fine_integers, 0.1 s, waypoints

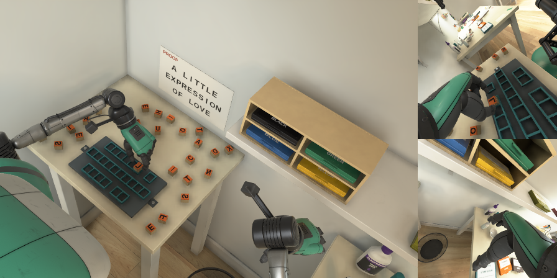R 544 -54 273, 0 0 -100, 100 0 0, 96, tips 15 -12 123, 21 106 124, 4 106 125, -13 107 122, -28 104 102. L 390 420 55, 0 -1 -100, -42 91 -1, 19, tips 15 -24 124, 16 -71 125, 6 -44 67, -10 -42 58, -22 -41 52. Base. Camera 132 -235 1060, 39 50 -77, 87 -47 13
54354,-5380,27314,-22213,-22213,6,9600,1496,-1203,12307,2111,10564,12424,395,10632,12533,-1254,10667,12163,-2815,10435,10223,39026,41993,5516,-6694,30686,-225,1894,1500,-2367,12425,1553,-7143,12518,631,-4378,6690,-1030,-4195,5767,-2215,-4080,5208,0,0,0

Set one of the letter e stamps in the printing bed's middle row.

54345,-5397,27288,-22213,-22217,4,9600,1492,-1200,12307,2112,10562,12425,393,10631,12533,-1256,10666,12164,-2816,10434,10224,38042,37307,6158,-6707,30693,-231,2098,1510,-2176,12421,1553,-7288,12517,631,-4378,7290,-1030,-3995,6467,-2115,-3880,5808,-63,48,3
